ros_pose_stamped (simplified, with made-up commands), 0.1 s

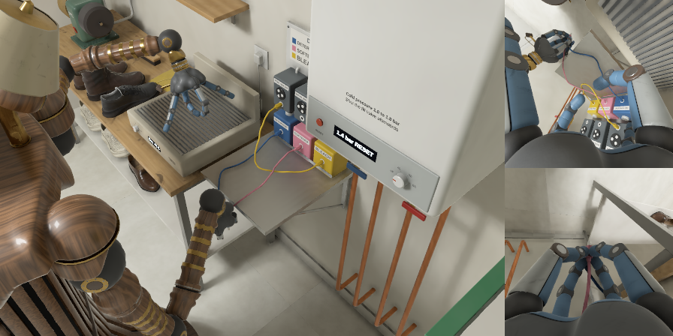R 500 133 745, 17 35 -92, 35 85 39, 9, tips 0 -13 177, 14 0 178, 1 15 178, -16 0 177. L 576 385 1061, 9 -49 -86, -16 85 -50, 29, tips 0 24 163, 144 0 160, 0 -24 163, -146 0 158. Base. Camera 144 -917 2115, 31 64 -70, 88 -47 -4
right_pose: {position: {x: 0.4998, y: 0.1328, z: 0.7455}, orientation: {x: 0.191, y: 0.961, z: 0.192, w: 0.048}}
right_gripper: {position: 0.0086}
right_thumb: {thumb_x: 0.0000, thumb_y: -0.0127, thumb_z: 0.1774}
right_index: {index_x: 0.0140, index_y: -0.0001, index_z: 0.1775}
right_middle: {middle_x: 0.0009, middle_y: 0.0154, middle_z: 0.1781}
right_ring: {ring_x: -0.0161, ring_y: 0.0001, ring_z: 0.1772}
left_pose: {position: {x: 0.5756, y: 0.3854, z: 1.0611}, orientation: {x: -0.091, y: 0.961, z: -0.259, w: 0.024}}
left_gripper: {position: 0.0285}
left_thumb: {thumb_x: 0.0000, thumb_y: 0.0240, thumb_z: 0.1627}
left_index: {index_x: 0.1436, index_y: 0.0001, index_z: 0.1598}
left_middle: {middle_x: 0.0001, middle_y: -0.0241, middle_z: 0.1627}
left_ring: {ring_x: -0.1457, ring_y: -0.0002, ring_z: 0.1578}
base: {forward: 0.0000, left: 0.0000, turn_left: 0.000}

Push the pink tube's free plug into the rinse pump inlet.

right_pose: {position: {x: 0.4893, y: 0.1214, z: 0.7726}, orientation: {x: 0.188, y: 0.962, z: 0.194, w: 0.049}}
right_gripper: {position: 0.0003}
right_thumb: {thumb_x: 0.0000, thumb_y: 0.0187, thumb_z: 0.1519}
right_index: {index_x: -0.0310, index_y: 0.0019, index_z: 0.1375}
right_middle: {middle_x: -0.0013, middle_y: -0.0315, middle_z: 0.1363}
right_ring: {ring_x: 0.0284, ring_y: 0.0000, ring_z: 0.1378}
left_pose: {position: {x: 0.5752, y: 0.3854, z: 1.0614}, orientation: {x: -0.091, y: 0.961, z: -0.259, w: 0.024}}
left_gripper: {position: 0.0286}
left_thumb: {thumb_x: 0.0000, thumb_y: 0.0239, thumb_z: 0.1627}
left_index: {index_x: 0.1464, index_y: 0.0001, index_z: 0.1574}
left_middle: {middle_x: 0.0001, middle_y: -0.0243, middle_z: 0.1627}
left_ring: {ring_x: -0.1451, ring_y: -0.0002, ring_z: 0.1581}
base: {forward: 0.0000, left: -0.0001, turn_left: 0.000}
